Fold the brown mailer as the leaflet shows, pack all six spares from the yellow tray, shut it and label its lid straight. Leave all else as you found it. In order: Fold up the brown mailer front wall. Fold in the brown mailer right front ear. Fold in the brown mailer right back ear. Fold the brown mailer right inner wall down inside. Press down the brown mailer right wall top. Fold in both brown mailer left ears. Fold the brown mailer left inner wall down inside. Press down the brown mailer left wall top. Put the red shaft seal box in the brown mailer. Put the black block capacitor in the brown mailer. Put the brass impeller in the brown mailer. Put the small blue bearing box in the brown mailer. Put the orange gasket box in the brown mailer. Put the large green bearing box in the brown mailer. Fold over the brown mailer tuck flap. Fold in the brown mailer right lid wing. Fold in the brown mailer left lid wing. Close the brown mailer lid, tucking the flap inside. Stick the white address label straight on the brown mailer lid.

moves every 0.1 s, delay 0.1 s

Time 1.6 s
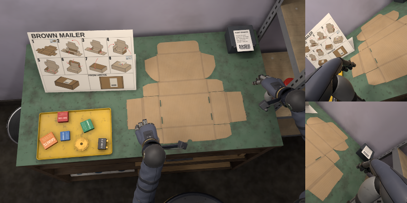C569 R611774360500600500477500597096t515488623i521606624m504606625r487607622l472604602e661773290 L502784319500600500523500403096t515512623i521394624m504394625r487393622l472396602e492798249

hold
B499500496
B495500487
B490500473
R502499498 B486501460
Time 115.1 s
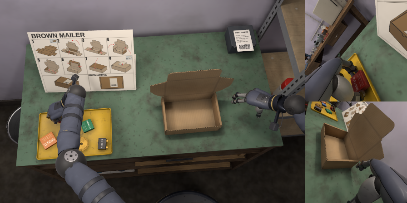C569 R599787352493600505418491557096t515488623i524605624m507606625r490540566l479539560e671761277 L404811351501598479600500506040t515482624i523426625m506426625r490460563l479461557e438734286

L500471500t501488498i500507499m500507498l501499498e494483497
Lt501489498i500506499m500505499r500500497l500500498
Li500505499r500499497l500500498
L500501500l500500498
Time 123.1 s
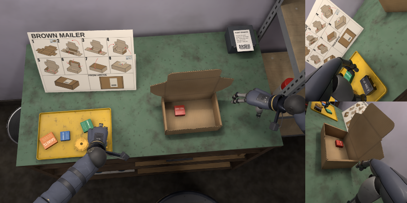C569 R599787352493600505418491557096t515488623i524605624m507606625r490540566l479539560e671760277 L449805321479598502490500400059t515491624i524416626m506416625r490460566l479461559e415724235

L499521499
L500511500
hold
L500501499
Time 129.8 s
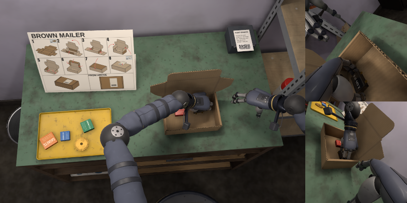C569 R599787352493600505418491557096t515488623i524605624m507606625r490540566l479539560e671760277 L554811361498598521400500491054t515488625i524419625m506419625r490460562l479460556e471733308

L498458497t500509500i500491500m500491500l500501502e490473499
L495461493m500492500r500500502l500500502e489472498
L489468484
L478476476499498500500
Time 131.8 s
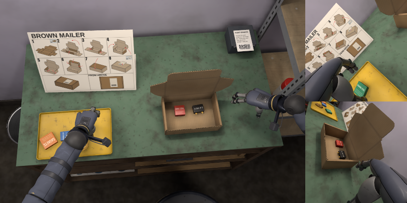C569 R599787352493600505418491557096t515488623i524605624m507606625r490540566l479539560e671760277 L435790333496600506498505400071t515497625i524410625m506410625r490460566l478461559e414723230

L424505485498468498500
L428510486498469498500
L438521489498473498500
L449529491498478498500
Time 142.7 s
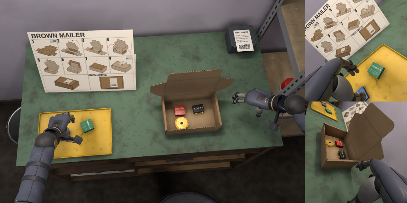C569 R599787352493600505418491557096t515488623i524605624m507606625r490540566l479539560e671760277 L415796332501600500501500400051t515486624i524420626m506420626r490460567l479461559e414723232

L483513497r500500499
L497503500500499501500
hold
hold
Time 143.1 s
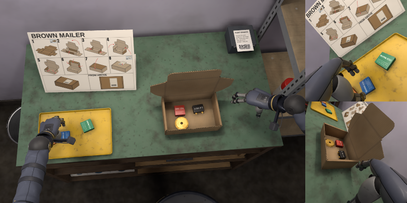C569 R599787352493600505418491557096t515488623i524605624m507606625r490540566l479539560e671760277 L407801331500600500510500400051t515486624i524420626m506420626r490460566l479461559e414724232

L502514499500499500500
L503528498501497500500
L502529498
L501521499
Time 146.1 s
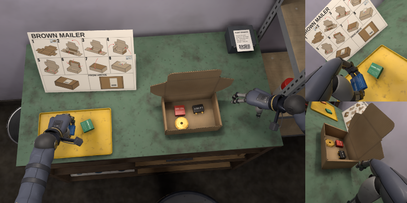C569 R599787352493600505418491557096t515488623i524605624m507606625r490540566l479539560e671760277 L426790332500600501485501401035t515480624i524430626m507429625r490458556l478459552e414723232

L575499510500530500500e503494531
L576499510500530500500e504494536
L576501508500531499500e508495543
L576500509500531499500
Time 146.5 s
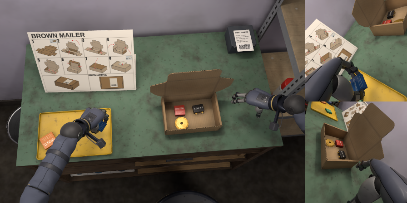C569 R599787352493600505418491557096t515488623i524605624m507606625r490540566l479539560e671760277 L458790336499600500443499418035t515480624i524430626m507429625r490457556l478458551e416721248

L576500510500530499500
L576500510500530499500
L575500509500529500500e528499556
L573500507500526500500e533500555
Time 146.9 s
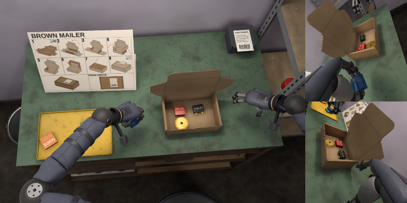C569 R599787352493600505418491557096t515488623i524605624m507606625r490540566l479539560e671761278 L491790340500600500413500451035t515480624i524430626m507429625r490457556l478458551e426720272

L569501507500522499500e536504550
L567502506500520499500e539506546
L565504506500518500500e543506542
L553512505500512500500e537510532
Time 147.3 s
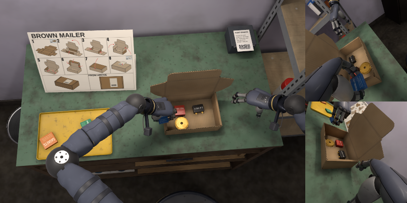C569 R599787352493600505418491557096t515488623i524605624m507606625r490540566l479539560e671760277 L521790343499600500401499483035t515480624i524430626m507429625r490457556l478458551e443722293

L538522504500505499500e529513522
L520535501
L506542500
L500536499501500500500
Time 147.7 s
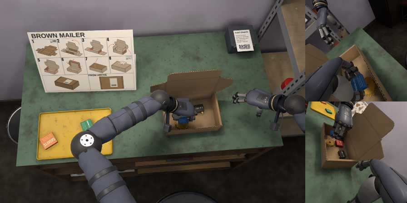C569 R599787352493600505418491557096t515488623i524605624m507606625r490540566l479539560e671761278 L536802344500600499400500491035t515480624i524430626m507429625r490457556l478458551e453730299

L499522500t501488498i499506499m499505499
L500510500t500496500i500502500m500502500
Lt500501500i500499500m500499500
Lt500502500i500498500m500498500
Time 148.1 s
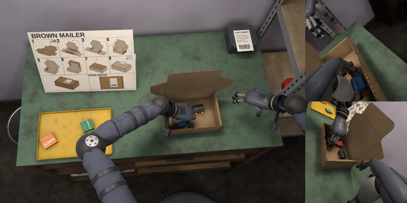C569 R599787352493600505418491557096t515488623i524605624m507606625r490540566l479539560e671761278 L536810344500600500400500491037t515481625i524430626m506429625r490457556l478458551e454734299

Lt500503500i500496500m500496500
Lt500504500i500495500m500496500
Lt500503500i500492500m500496500r500502504l500501501
Lt500500499i500493500m500497500r500501504l501502505
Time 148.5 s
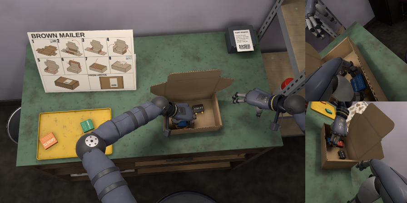C569 R599787352493600505418491557096t515488623i524605624m507606625r490540566l479539560e671761277 L536811344500600500400500491043t515484625i524427626m507426625r490457556l478458551e454734299

Lt500499500i500498500m500497500r500502507l500501504
Lm500497500r500500504l500501503
Lt500499500r500499503l500500502
Li500501500r500500502
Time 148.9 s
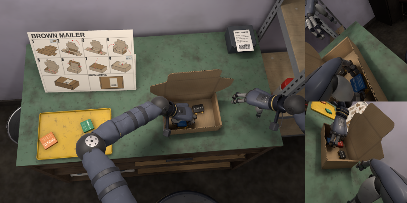C569 R599787352493600505418491557096t515488623i524605624m507606625r490540566l479539560e671761277 L536811344500600500400500491047t515484624i524422626m507423625r490459562l478460555e454734299

Lm500501500r500500502l501500502
hold
Lr500501501l500500502
L500496500r500501501l500500502
L500477500e497485500
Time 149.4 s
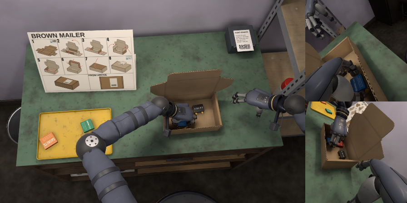C569 R599787352493600505418491557096t515488623i524605624m507606625r490540566l479539560e671761277 L536810344500600500400500491046t515483624i524423626m507423625r490459565l478460559e453734299

L497456500t500505500i500496500m500496500e491473497
L487451499500499500500t500510500i500490500m500490500e483471491
L472459498500496500500
L449476501500484500500
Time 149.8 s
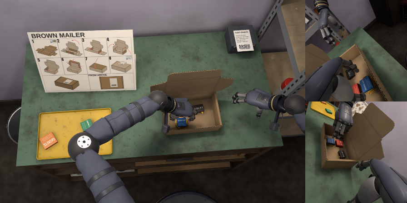C569 R599787352493600505418491557096t515488623i524605624m507606625r490540566l479539560e671761278 L532794344500600501401500490059t515490624i524416626m507416625r490460566l478461560e450725298

L430491505499471500500e456487459
L421500504499465500500e457487452
L420500502500464500500e462489450
L419501494500464500500e464495443
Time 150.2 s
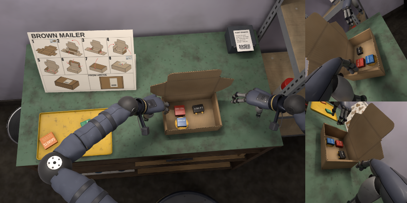C569 R599787352493600505418491557096t515488623i524605624m507606625r490540566l479539560e671761277 L497790345500600500417500444065t515493624i524413626m507413625r490460566l478461560e428718275

L417500488500465500500e469496440
L415502483500465500500
L414501483500465501500
L414502483499465501500
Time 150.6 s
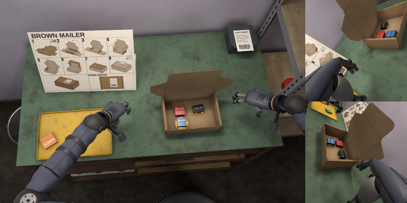C569 R599787352493600505418491557096t515488623i524605624m507606625r490540566l479539560e671760277 L465790340501600501452501412065t515493624i524413626m507413625r490460566l478461560e418718255

L414501484499465501500
L414501484500465501500
L414501484500465501500
L415503484500465501500
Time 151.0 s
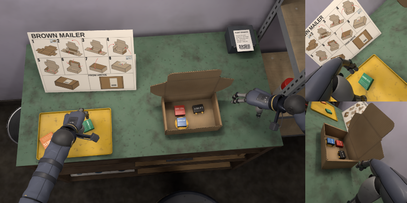C569 R599787352493600505418491557096t515488623i524605624m507606625r490540566l479539560e671760277 L424791332500600500509500400065t515493624i524413626m507413625r490460566l478461560e414723231

L418508485500466501500
L428521487499470501500
L443531490499475501500
L468523495500486501500
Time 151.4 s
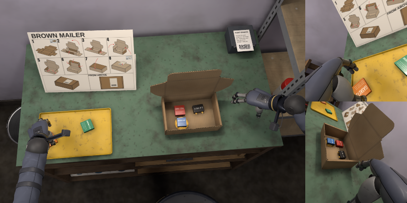C569 R599787352493600505418491557096t515488623i524605624m507606625r490540566l479539560e671760277 L393799326501600500552500414065t515493624i524413626m507413625r490460566l478461560e414724229

L489508499500495501500
hold
hold
hold
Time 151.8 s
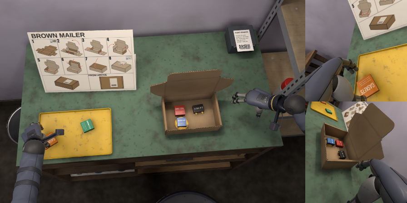C569 R599787352493600505418491557096t515488623i524605624m507606625r490540566l479539560e671760277 L390801325500600500555500417065t515493624i524413626m507413625r490460566l478461560e414724230

hold
L500501501
hold
L501500501
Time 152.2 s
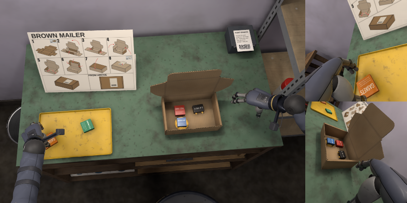C569 R599787352493600505418491557096t515488623i524605624m507606625r490540566l479539560e671760277 L390801326500600500555500417065t515493624i524413626m507413625r490460566l478461560e414724231

hold
hold
hold
L500514498500499500500
L500527496
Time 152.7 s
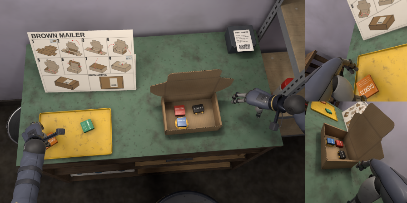C569 R599787352493600505418491557096t515488623i524605624m507606625r490540566l479539560e671760277 L390802326500600500555500417065t515493624i524413626m507413625r490460566l478461560e414724232

L500529496500499500500
L500521499
L500511500
L500503500
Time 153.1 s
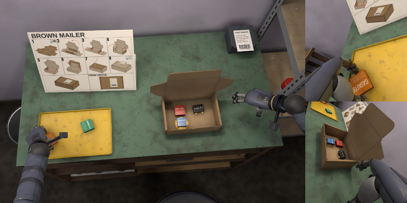C569 R599787352493600505418491557096t515488623i524605624m507606625r490540566l479539560e671760277 L390813325500600500556500417065t515493624i524413626m507413625r490460566l478461560e415725235

hold
Lt500495500i500504500m500504500
Lt500494500m500505500
Lt500494500i500504500m500505500
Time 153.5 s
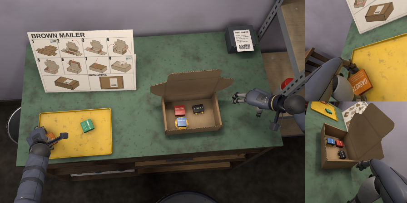C569 R599787352493600505418491557096t515488623i524605624m507606625r490540566l479539560e671760277 L390813325500600500556501417062t515491624i524414626m506415625r490460566l478461560e415725235

Lt500495500i500505500m500505500
Lt500496500m500505500
Lt500496500i500505500m500505500
Lt500501500i500505500m500499500
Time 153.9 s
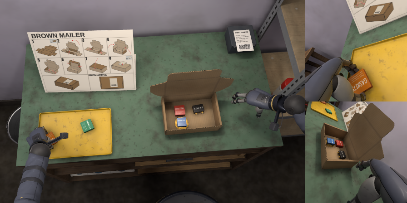C569 R599787352493600505418491557096t515488623i524605624m507606625r490540566l479539560e671760277 L390813325500600500556500417053t515487624i524419626m506420625r490460566l478461560e415725235

Li500505500
Lt500497500i500501500m500502500
Lt501490499i499503499m500505499r500500499l501500498
Lt501484498i499505499m500508499r500500497
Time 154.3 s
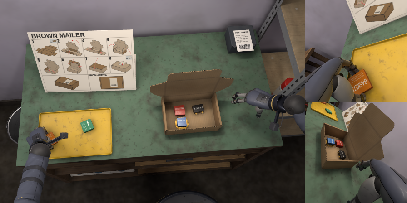C569 R599787352493600505418491557096t515488623i524605624m507606625r490540566l479539560e671760277 L390813325500600500556501417052t515488624i524421625m506421625r490460565l479461559e415725235

Lt501484498i499507499l501500497
L500497500i499508499m500508498r500500497
L500480500r500500497l500500498
L500464501l500500498
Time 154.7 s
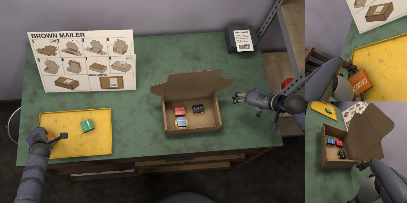C569 R599787352493600505418491557096t515488623i524605624m507606625r490540566l479539560e671760277 L390809325500600500556500417050t515486624i523421625m507421625r490460562l479460556e414725233

L500472499m499508499r500500497l500500498
hold
L500500500t501485498r500499497l500499498
hold
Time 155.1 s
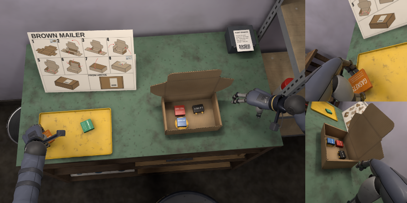C569 R599787352493600505418491557096t515488623i524605624m507606625r490540566l479539560e671760277 L390802325500600500556500417050t515486624i523421625m506422625r490460559l479460554e414724230

L503496501500502500500
L519478503500512500500t500485498r500499498l500499498
L538462506500523499500
L556467508500529500500
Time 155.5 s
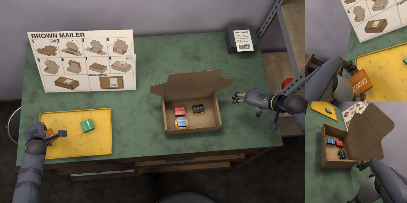C569 R599787352493600505418491557096t515488623i524605624m507606625r490540566l479539560e671760277 L396796326500600500546500411050t515486624i523421625m506422625r490459557l478459552e414724228

L569483510500532500500r499498499
L577495512500534500500
L580499514500534499500
L581500513499534499500
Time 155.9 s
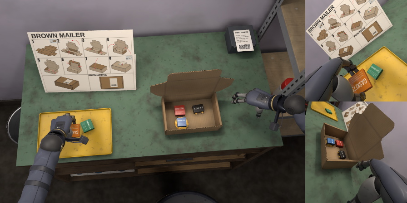C569 R599787352493600505418491557096t515488623i524605624m507606625r490540566l479539560e671760277 L426790330499600500500500400050t515486624i523421625m506421625r490457556l478458551e414723228

Re500500500 L581500512500534499500e502495535
L581500511500534499500
L581499512500534499500
L581501512499534499500
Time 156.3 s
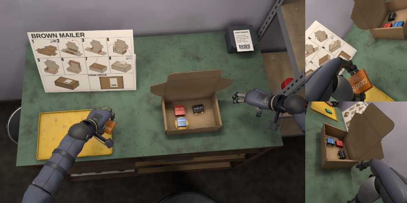C569 R599787352493600505418491557096t515488623i524605624m507606625r490540566l479539560e671760277 L465790336500600500445500416050t515486624i523421625m506421625r490457556l478458551e416721248

L580500513500534499500e519496558
L580500512500532499500
L578500511501529500500
L576501508500523500500e535503555
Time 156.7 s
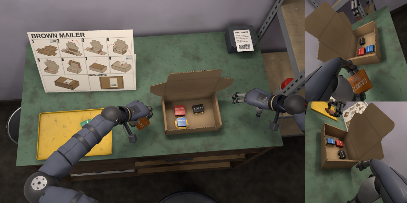C569 R599787352493600505418491557096t515488623i524605624m507606625r490540566l479539560e671760277 L499790341499600500413500451050t515486624i523421625m506421625r490457556l478458551e427721274

L573501507500519499500e538502550
L571500507500517499500e542503547
L571501507501516500500e547505543
L571500507501516500500e552506540
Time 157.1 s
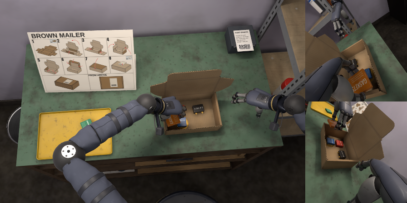C569 R599787352493600505418491557096t515488623i524605624m507606625r490540566l479539560e671761277 L531790344499600500403499476050t515486624i523421625m506421625r490457556l478458551e446723295

L568503506500515499500e553509534
L554514504500509499500
L535529502
L515542501
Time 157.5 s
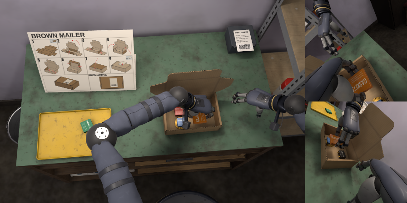C569 R600787352493600505418491557096t515488623i524605624m507606625r490540566l479539560e671760277 L555796346500600499400500491050t515486624i523421625m506421625r490457556l478458551e466728306

L503548501
L498538500t499485498i500507500e507521500
L499522500t499489499i500505500m500506499
L500509500501500500500t500496500i500502500m500502500
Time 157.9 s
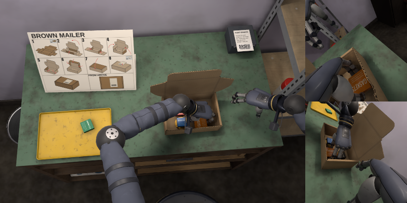C569 R599787352493600505418491557096t515488623i524605624m507606625r490540566l479539560e671760277 L556812346500600500400500491050t514486624i524421625m506421625r490457556l478458551e469737306

Lt501501500i500499500m500499500
Lt501502500i500498500m500498500
Lt501503500i500496500m500496500
Lt500504500i500495500m500495500
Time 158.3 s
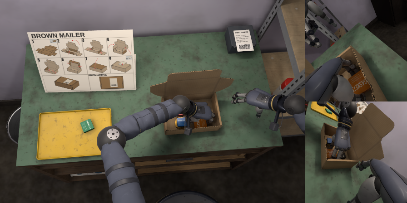C569 R599787352493600505418491557096t515488623i524605624m507606625r490540566l479539560e671760277 L556813346500600500400500491055t515489624i524419625m506420625r490457556l478458551e469738306

Lt500503500i500497500
Lm500496500
hold
hold
hold
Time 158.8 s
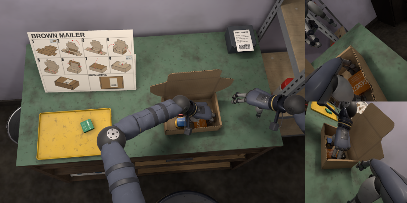C569 R599787352493600505418491557096t515488623i524605624m507606625r490540566l479539560e671760277 L556813346500600500400500491062t514492624i524416626m506415625r490457556l478458551e469738306

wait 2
L499500499
Lm500500501
hold
L500500500
Lm500501500
L500498500
L500484500m499501500
